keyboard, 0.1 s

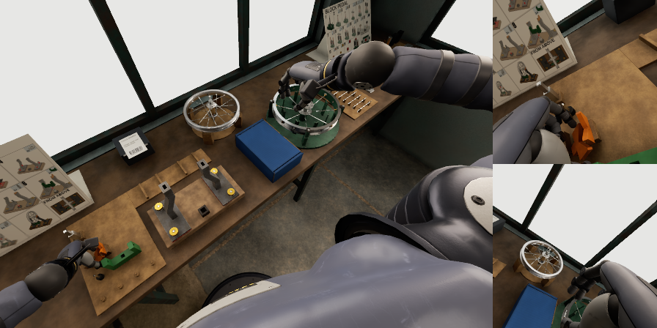R 117 384 450, -11 98 18, -52 -21 83, 33, tips 14 23 124, 24 71 125, 6 71 125, -10 40 66, -22 39 59. L -471 733 131, 14 99 3, 73 -8 -68, 34, tips 15 -13 125, 15 -81 125, 6 -44 74, -10 -40 66, -21 -39 60. Base. Head -27 57. Camera 773, 0 84 55, 100 0 0

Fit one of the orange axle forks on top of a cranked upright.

R> x1 L> x1
